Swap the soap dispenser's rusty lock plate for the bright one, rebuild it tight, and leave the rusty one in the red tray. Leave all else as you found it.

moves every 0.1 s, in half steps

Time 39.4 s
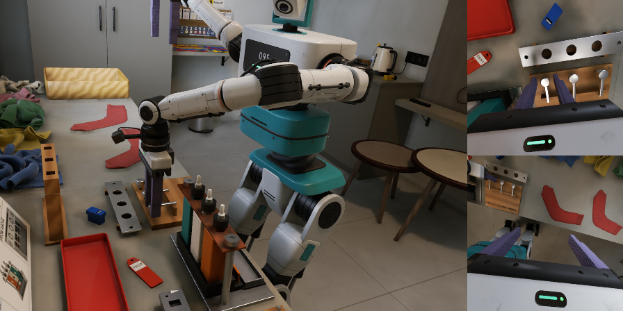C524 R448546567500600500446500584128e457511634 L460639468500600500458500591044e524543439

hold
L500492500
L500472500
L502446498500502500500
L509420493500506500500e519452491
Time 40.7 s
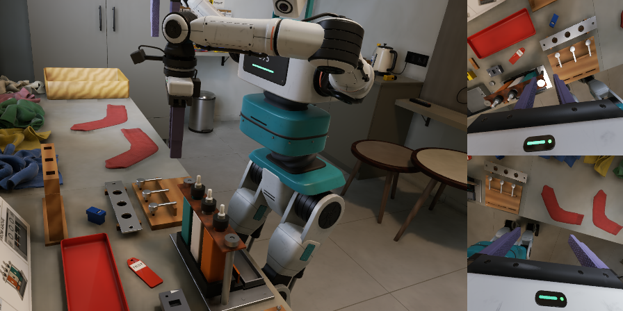C524 R448546567500600500446500584128e457511634 L476589452500600500482500598044e547521428

L577504426500520500500
L558538445498520498500e558522476
L533560468498520498500e534522484
L512566485500518498500
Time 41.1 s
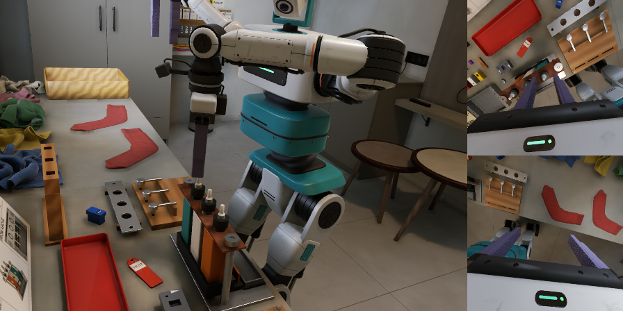C524 R448546567500600500446500584128e457511634 L489596440500600500498500600044e562526422

L503562496500514498500
L500548500500508500500
L500530502
L500512500
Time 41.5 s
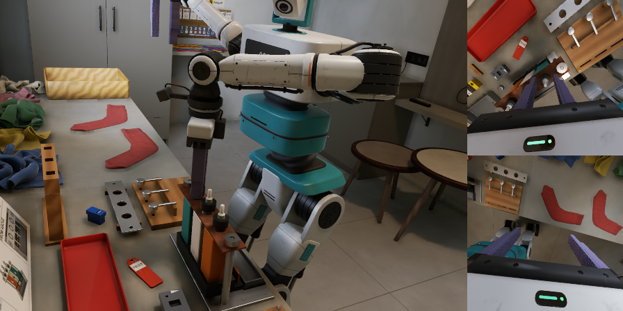C524 R448546567500600500446500584128e457511634 L489607439500600501505499600044e561530420

L500502500
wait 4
L500500502
hold
hold
hold
L500500500500500500460
L500500500500500500460
L500500500500500500460
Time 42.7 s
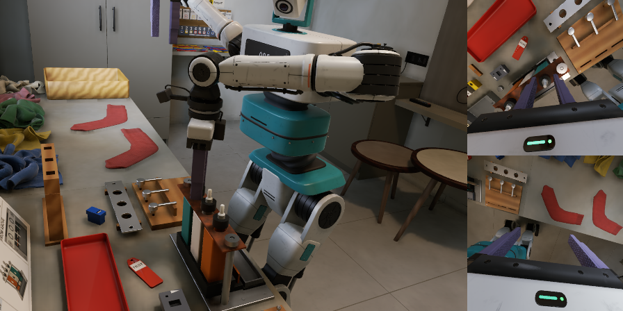C524 R448546567500600500446500584128e457511634 L489607439500600500505500600044e561530420

hold
L500500500500500500490
L500500500500500500490
L500500500500482500490
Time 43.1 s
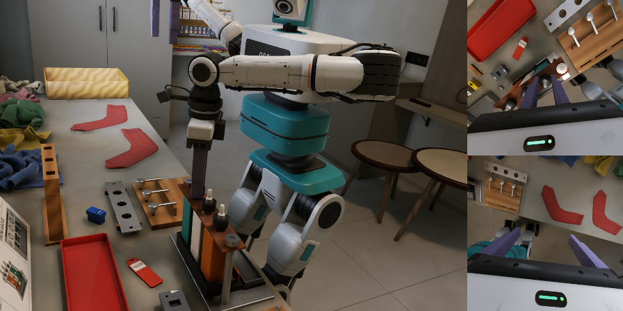C524 R448546567500600500446500584128e457511634 L489607439500600501505499600031e561530420

L500500500500436500500
L500500500500398500500e499486504
L500500500500386500500
L500500500500384500500
